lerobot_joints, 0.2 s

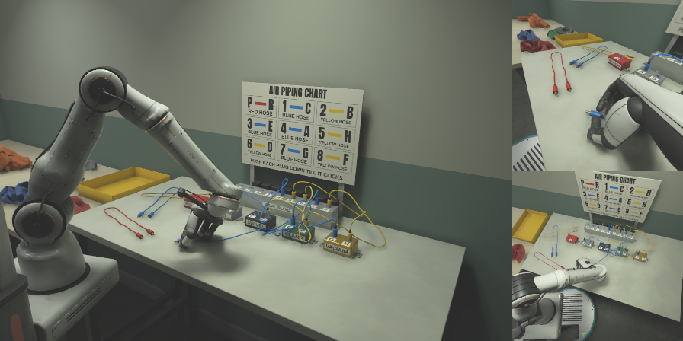R joints 63 23 119 -112 -81 104, 353 -233 -2, -14 47 -87, 96 29 0, 4, tips 26 48 155, 25 85 156, 9 61 106, -14 57 94, -30 56 84. Torso joints 471. Base. Camera -664 -718 596, 93 22 -30, 24 -97 1
{"j1.pos": 63.1, "j2.pos": 22.9, "j3.pos": 118.7, "j4.pos": -111.7, "j5.pos": -80.9, "j6.pos": 104.2, "grip.pos": 3, "thumb_x.pos": 26.1, "thumb_y.pos": 47.7, "thumb_z.pos": 154.5, "index_x.pos": 25.4, "index_y.pos": 84.9, "index_z.pos": 156.1, "middle_x.pos": 9.2, "middle_y.pos": 61.3, "middle_z.pos": 105.6, "ring_x.pos": -13.8, "ring_y.pos": 57.1, "ring_z.pos": 93.6, "little_x.pos": -30.1, "little_y.pos": 55.8, "little_z.pos": 84.5, "t1.pos": 471.2, "forward.pos": 0.0, "left.pos": 0.0, "turn_left.pos": 0.0}

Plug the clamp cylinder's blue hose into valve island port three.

{"j1.pos": 63.1, "j2.pos": 23.3, "j3.pos": 118.8, "j4.pos": -111.6, "j5.pos": -80.7, "j6.pos": 103.8, "grip.pos": 0, "thumb_x.pos": 24.1, "thumb_y.pos": 50.7, "thumb_z.pos": 154.6, "index_x.pos": 25.4, "index_y.pos": 80.9, "index_z.pos": 156.1, "middle_x.pos": 9.1, "middle_y.pos": 61.5, "middle_z.pos": 105.9, "ring_x.pos": -13.9, "ring_y.pos": 57.1, "ring_z.pos": 92.9, "little_x.pos": -30.5, "little_y.pos": 55.9, "little_z.pos": 84.0, "t1.pos": 470.9, "forward.pos": 0.1, "left.pos": 0.0, "turn_left.pos": 0.0}
